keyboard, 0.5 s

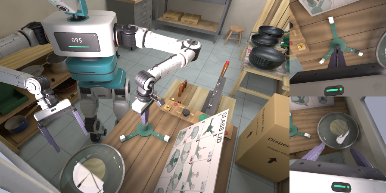R -306 596 333, 36 83 -43, -77 0 -64, 110. L 1 635 463, 0 100 0, -57 0 -82, 4. Base. Camera 716, 0 71 71, 100 0 0

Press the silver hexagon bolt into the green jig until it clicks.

L> f14 x4
